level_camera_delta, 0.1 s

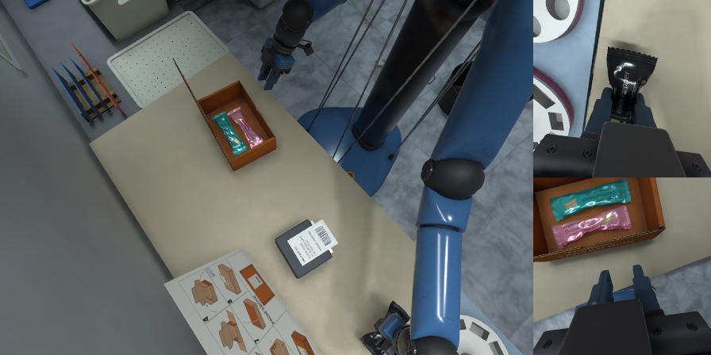R -40 737 574, -40 90 -18, -45 -3 89, 30. L 253 788 -129, 0 100 0, -67 0 74, 29. Base. Camera 1617, -5 94 33, 100 5 0

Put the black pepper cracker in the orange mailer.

R500500500 L493497510500498502499 B500500500
